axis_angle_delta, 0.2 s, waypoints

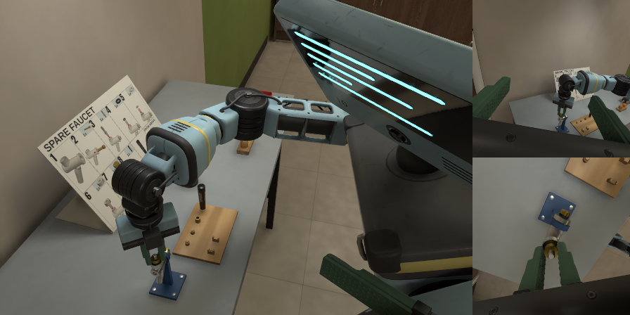R 538 24 154, 0 0 -100, -85 -52 0, 18. L 284 326 538, 80 -60 -7, -60 -79 -14, 110. Base. Camera 309 472 795, 10 -78 -62, -99 -14 1

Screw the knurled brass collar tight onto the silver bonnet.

right position: 0.0 0.0 0.0; rotation: -0.01 0.02 -1.00 1.2; gripper: 1.2
